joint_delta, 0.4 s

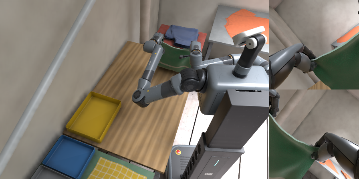R joints 71 14 -82 106 -2 -114 101, 512 125 308, 60 -10 -79, 78 -14 61, 0, tips 13 38 124, 24 49 125, 6 54 128, -13 48 121. L joints -6 54 10 124 59 -37 1, 588 340 309, 58 -21 -79, -74 28 -61, 0, tips 16 -43 121, 24 -55 124, 6 -55 124, -13 -49 121. Torso joints 711. Base. Camera -694 451 1234, 66 4 -75, 6 -100 0

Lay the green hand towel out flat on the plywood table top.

R396439518469379491438500t509540478i498478488m500481490r500500500 L432488522521523524461500t506468482i498522489m500511495r500500500 B500500500
